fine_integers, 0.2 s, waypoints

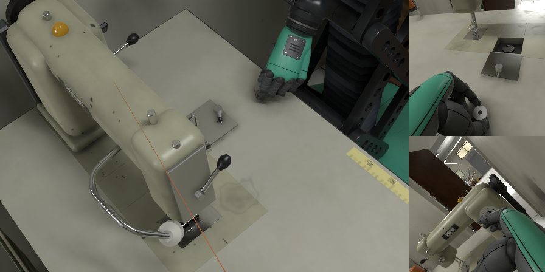R 311 -194 977, 42 90 -6, 91 -42 3, 96, tips 15 -12 123, 21 106 124, 4 106 125, -13 107 122, -28 104 102. L 288 16 775, 26 -33 -91, -77 -63 0, 12, tips 16 -27 125, 15 -65 125, 6 -44 74, -10 -40 66, -22 -39 60. Camera 746 559 1645, -28 -50 -82, -77 63 -12
31121,-19363,97715,-15651,-10300,-15092,9600,1492,-1201,12307,2112,10562,12425,394,10631,12533,-1256,10666,12163,-2813,10435,10223,28812,1619,77494,26208,-12411,5739,1201,1574,-2717,12452,1507,-6483,12544,617,-4351,7391,-977,-4005,6586,-2151,-3925,5960

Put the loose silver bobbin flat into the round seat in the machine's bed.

31140,-19364,97731,-15658,-10301,-15090,9600,1492,-1200,12307,2112,10562,12425,393,10631,12533,-1256,10666,12164,-2814,10435,10224,28835,1636,77411,26219,-12415,5741,0,1574,-4017,12052,1707,-5283,12144,616,-4350,7090,-977,-4005,6305,-2051,-3925,5660
